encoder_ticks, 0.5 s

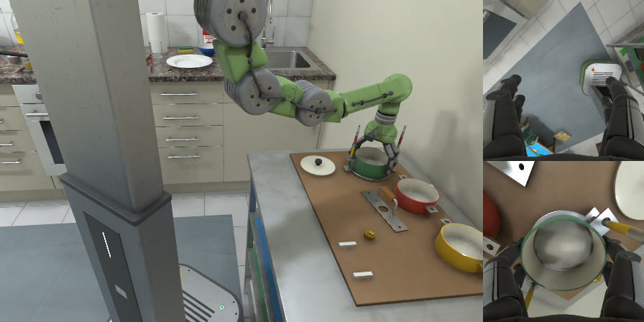R joints 32 19 37 40 140 119 27, 522 -472 53, 0 1 -100, 16 99 1, 108, tips 19 -62 148, 18 62 148, -18 63 148, -18 -62 148. L joints 49 -29 91 55 72 -161 113, 325 477 196, 0 0 -100, 0 -100 0, 126, tips 18 74 147, 18 -74 147, -18 -74 147, -18 74 147. Torso joints 804. Base. Camera -460 -579 629, 70 44 -56, 55 -83 3
2412,2264,2472,2499,3643,3400,2355,108,19,-62,148,18,62,148,-18,63,148,-18,-62,148,2604,1716,3088,2676,2865,212,3333,126,18,74,147,18,-74,147,-18,-74,147,-18,74,147,804,0,0,2048

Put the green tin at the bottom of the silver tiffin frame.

2415,2255,2515,2500,3611,3454,2322,126,19,-74,147,18,72,148,-18,73,147,-18,-73,147,2604,1716,3088,2676,2865,212,3332,126,18,74,147,18,-74,147,-18,-74,147,-18,74,147,804,0,0,2048
